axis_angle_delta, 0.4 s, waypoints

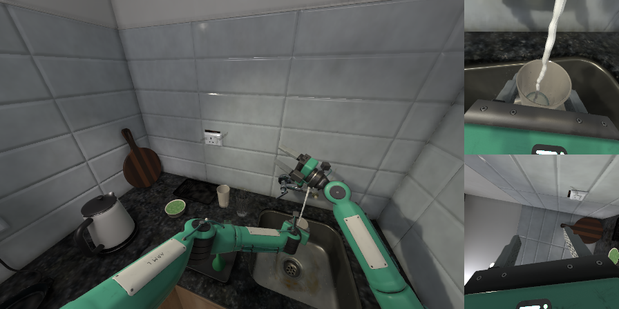R 676 -110 416, 58 77 26, 39 3 -92, 76. L 699 -267 9, 74 -48 -47, -54 -84 0, 68. Base. Camera 147 9 697, 87 10 -47, 12 -99 0

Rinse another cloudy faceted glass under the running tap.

right position: 0.0 0.1 0.1
left position: 0.1 0.2 0.1; rotation: 0.49 -0.52 0.70 0.1; gripper: 5.1
base: 0.0 0.0 0.0
